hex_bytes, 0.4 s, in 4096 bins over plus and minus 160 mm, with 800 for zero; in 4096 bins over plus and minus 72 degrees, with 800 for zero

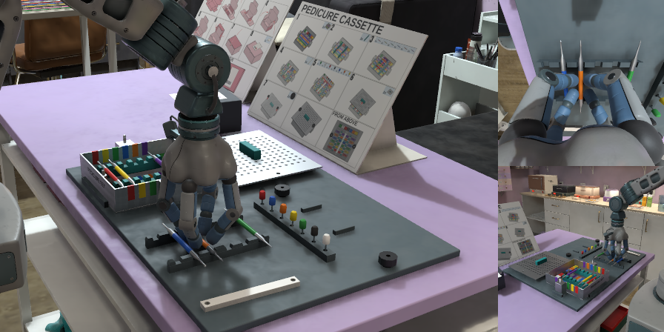R -65 502 926, 0 100 0, 97 0 -24, 20, tips 0 -19 157, 19 0 158, 0 20 158, -19 0 157. Base. Camera 544, 1 39 92, 100 -2 0

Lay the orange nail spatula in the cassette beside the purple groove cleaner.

7FF80182B800800800E4C8008208007E18008008007D87F9821800800800800800
